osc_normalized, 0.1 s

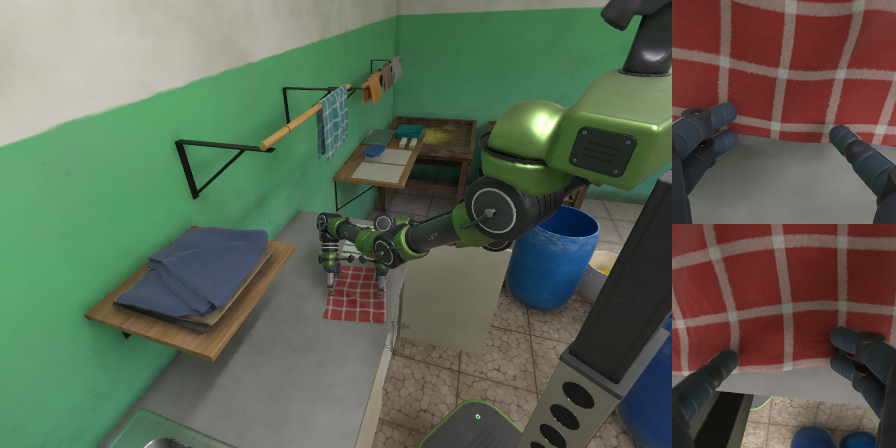R 508 139 944, 3 4 -100, 73 -69 0, 72, tips 0 -45 145, 12 44 147, -12 44 147. L 625 263 944, -4 -4 -100, -73 69 0, 72, tips 0 45 146, 12 -44 146, -12 -44 146. Base. Camera -168 761 1838, 69 -46 -56, -58 -81 -5

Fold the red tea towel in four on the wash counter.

[0.000, -0.002, -0.011, 0.000, 0.000, 0.000, -0.14, 0.000, 0.000, 0.000, 0.000, 0.000, 0.000, 0.000, 0.000, 0.000, 0.002, 0.000, -0.010, 0.000, 0.000, 0.000, -0.14, 0.000, 0.000, 0.000, 0.000, 0.000, 0.000, 0.000, 0.000, 0.000, 0.000, 0.000, 0.000]
